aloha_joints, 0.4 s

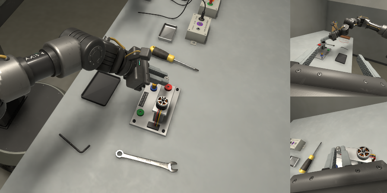R joints 101 36 -106 104 -34 -33 -47, 701 -149 975, 79 31 -53, 29 -95 -12, 15. L joints 47 39 -15 107 -64 25 -116, 533 154 1069, 13 -99 -7, -99 -13 -4, 110. Torso joints 638. Camera 699 -660 1554, -5 60 -80, 97 21 10
[0.828, 0.688, -0.264, 1.863, -1.119, 0.435, -2.016, 1.00, 1.771, 0.628, -1.847, 1.816, -0.596, -0.575, -0.821, 0.13, 0.638]

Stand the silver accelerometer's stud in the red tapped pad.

[0.827, 0.689, -0.263, 1.863, -1.118, 0.436, -2.017, 1.00, 1.696, 0.671, -1.887, 1.798, -0.297, -0.581, -1.212, 0.07, 0.638]
